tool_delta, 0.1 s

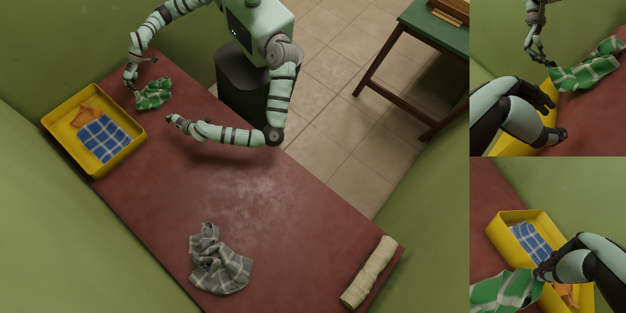R -448 1024 793, -10 98 -17, -49 -20 -85, 0, tips 13 38 105, 19 38 104, 5 43 107. L -262 1085 643, -43 87 26, 74 50 -45, 30, tips 13 -18 104, 18 -61 105, 3 -60 105. Base. Camera 1178, 1 91 40, 100 -1 0

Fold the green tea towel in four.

R501501500499500501500t502520492i496491496m499490495 L500502499500500501501t500500500i500500500 B500500500
